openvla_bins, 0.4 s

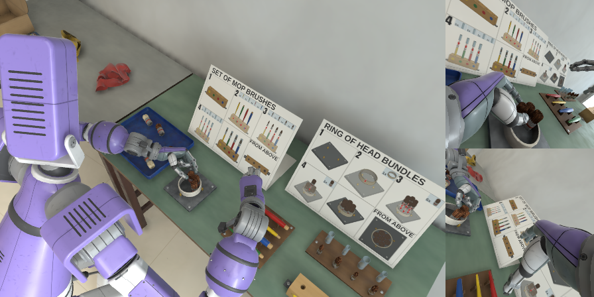R 91 134 1037, 25 24 94, -10 -96 27, 96, tips 15 -12 123, 21 106 124, 4 106 125, -13 107 122. L -116 87 1218, 57 81 -12, -77 49 -41, 16, tips 15 -25 124, 15 -66 126, 7 -45 62, -10 -43 56. Base. Camera 1062, 0 -63 -78

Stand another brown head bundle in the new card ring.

128 128 128 128 128 128 255 128 128 128 128 128 128 128 128 128 128 128 128 128 126 126 128 128 128 52 128 128 128 128 127 128 127 128 134 128 129 134 128 128 128
